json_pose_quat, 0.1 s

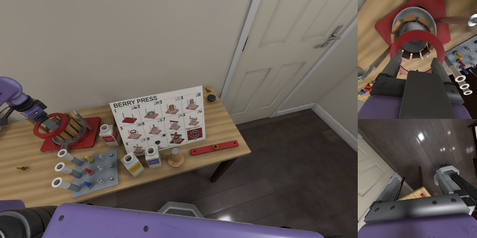R 451 -669 354, 0 0 -100, -100 6 0, 94. L 434 645 167, -1 -1 -100, -42 -91 1, 79. Base. Head 6 54. Camera 123 8 722, 58 6 -81, 10 -100 0
{"right": {"position": [0.451, -0.669, 0.354], "rotation": [0.001, -0.687, 0.727, 0.002], "gripper": 0.094}, "left": {"position": [0.434, 0.645, 0.167], "rotation": [0.004, 0.976, -0.217, -0.004], "gripper": 0.079}, "base": [0.000, 0.000, 0.000], "head": [0.098, 0.948]}

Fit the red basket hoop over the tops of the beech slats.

{"right": {"position": [0.450, -0.670, 0.354]}, "left": {"position": [0.471, 0.647, 0.168], "rotation": [-0.001, 0.977, -0.214, -0.001], "gripper": 0.082}}
